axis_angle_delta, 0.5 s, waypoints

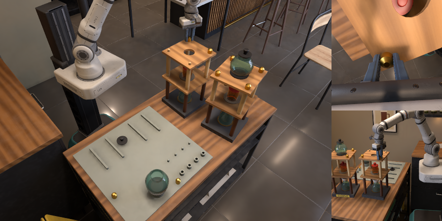R 484 377 381, 0 0 -100, -51 -86 0, 23. Camera 1094 -644 1082, -40 55 -73, 79 61 2

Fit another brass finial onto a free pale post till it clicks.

position: 0.0 0.0 0.0; rotation: 0.57 -0.80 0.17 0.2; gripper: 0.0
